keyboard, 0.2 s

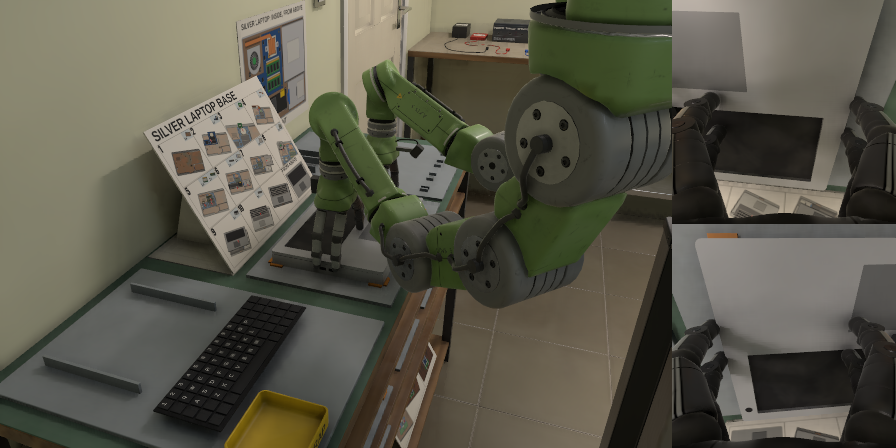R 87 547 1121, -3 100 -7, -34 -8 -94, 122, tips 19 -68 147, 18 70 147, -18 70 147, -18 -69 147. L 2 548 945, 3 100 8, -34 9 -94, 123, tips 18 69 147, 18 -70 147, -18 -70 147, -18 69 147. Base. Camera 1392, 0 47 88, 100 1 0

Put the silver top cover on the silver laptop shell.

R> f3 w1 i1 x15 ring 0 0 -1 L> f2 s2 k1 x15
